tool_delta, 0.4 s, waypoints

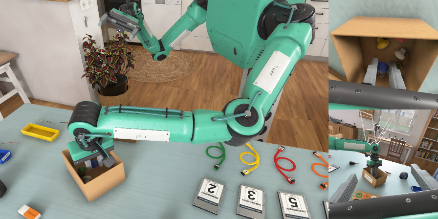R -179 257 874, -12 7 -99, -91 -40 9, 110. L -213 541 477, -13 97 20, -84 0 -54, 23. Camera 589, 0 58 81, 100 1 0

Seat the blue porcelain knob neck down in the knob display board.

R500500500500500500500 L481499438499500503491
